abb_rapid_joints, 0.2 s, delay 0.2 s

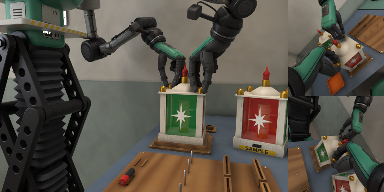R joints 60 0 -63 36 88 -87 -103, 476 26 973, 1 1 -100, -65 76 0, 12, tips 16 32 124, 24 59 126, 5 59 125, -10 43 56, -22 42 51. L joints -10 22 -20 125 6 -71 19, 373 131 975, 0 -1 -100, -98 20 -1, 13, tips 16 -31 124, 25 -58 126, 5 -60 125, -10 -42 56, -22 -41 51. Torso joints 452. Base. Camera 523 -604 1028, -31 94 -13, 95 31 0
T_ROB_R: MoveAbsJ [60.0,0.2,-62.8,36.1,88.3,-86.6,-103.1], vmax, fine, tool0;
T_ROB_R: g_MoveTo 12.1;
T_ROB_R: Set_thumb [16.4,32.3,124.2];
T_ROB_R: Set_index [24.3,59.5,125.6];
T_ROB_R: Set_middle [5.4,59.3,125.1];
T_ROB_R: Set_ring [-10.5,43.1,55.6];
T_ROB_R: Set_little [-21.9,41.7,50.7];
T_ROB_L: MoveAbsJ [-10.3,21.6,-20.2,125.3,5.5,-71.2,18.7], vmax, fine, tool0;
T_ROB_L: g_MoveTo 12.6;
T_ROB_L: Set_thumb [16.2,-31.4,124.5];
T_ROB_L: Set_index [24.8,-58.4,125.7];
T_ROB_L: Set_middle [5.5,-59.6,125.1];
T_ROB_L: Set_ring [-9.8,-41.9,55.9];
T_ROB_L: Set_little [-21.8,-41.5,51.3];
Set_torso [451.7];
Set_base [0.0,0.0,0.0];

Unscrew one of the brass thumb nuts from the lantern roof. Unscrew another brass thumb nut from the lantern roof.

T_ROB_R: MoveAbsJ [48.5,19.1,-61.2,70.7,82.7,-62.5,-62.4], vmax, fine, tool0;
T_ROB_R: g_MoveTo 19.5;
T_ROB_R: Set_thumb [16.2,29.0,124.2];
T_ROB_R: Set_index [23.4,63.3,125.6];
T_ROB_R: Set_middle [5.4,63.9,125.2];
T_ROB_R: Set_ring [-10.7,43.4,55.4];
T_ROB_R: Set_little [-21.2,40.9,51.2];
T_ROB_L: MoveAbsJ [0.8,33.8,-21.0,117.4,43.3,-70.2,-14.7], vmax, fine, tool0;
T_ROB_L: g_MoveTo 20.3;
T_ROB_L: Set_thumb [15.5,-28.3,124.4];
T_ROB_L: Set_index [24.7,-63.3,125.7];
T_ROB_L: Set_middle [5.5,-64.0,125.0];
T_ROB_L: Set_ring [-9.9,-41.9,55.7];
T_ROB_L: Set_little [-21.4,-41.5,51.4];
Set_base [-0.1,-0.1,0.0];
